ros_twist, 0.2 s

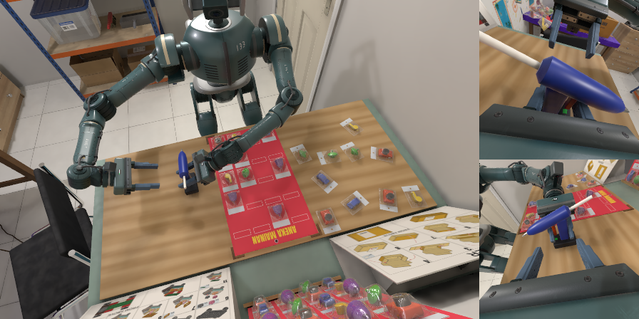R 509 -336 955, 0 89 -46, 100 1 1, 66. L 514 -260 905, 1 -90 -43, -100 -2 2, 44. Base. Camera 941 -120 1661, -51 9 -86, 24 97 -5

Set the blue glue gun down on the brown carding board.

right_twist: {linear: {x: 0.000, y: 0.000, z: 0.000}, angular: {x: 0.00, y: 0.00, z: 0.00}}
right_gripper: {position: 0.066}
left_twist: {linear: {x: 0.001, y: -0.001, z: -0.004}, angular: {x: 0.01, y: -0.01, z: -0.01}}
left_gripper: {position: 0.055}
cmd_vel: {linear: {x: 0.000, y: 0.000}, angular: {z: 0.00}}
